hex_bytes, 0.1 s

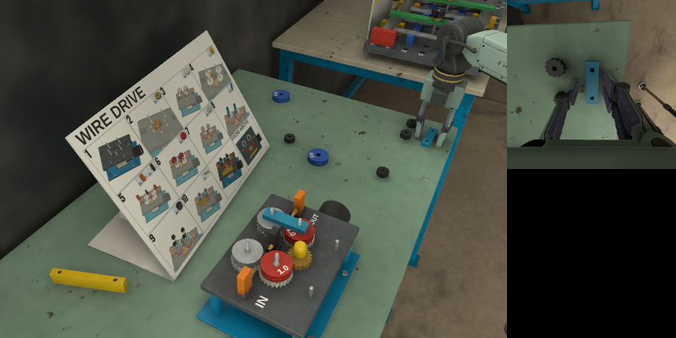R 425 628 874, 0 100 1, 85 0 -53, 40. Base. Camera 1467, 0 65 76, 100 0 0

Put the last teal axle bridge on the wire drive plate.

7FE7FE806800800800FF5800800800
